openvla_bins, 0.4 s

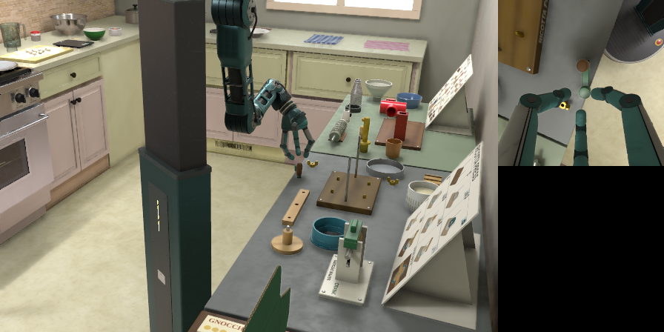R 175 -43 1947, 17 95 28, -83 -2 55, 37, tips 0 -27 153, 23 14 152, -23 13 152. Base. Camera 1658, 2 -92 -40

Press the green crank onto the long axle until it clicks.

128 136 131 128 128 128 65 128 128 128 128 128 128 128 128 128 128 128 128
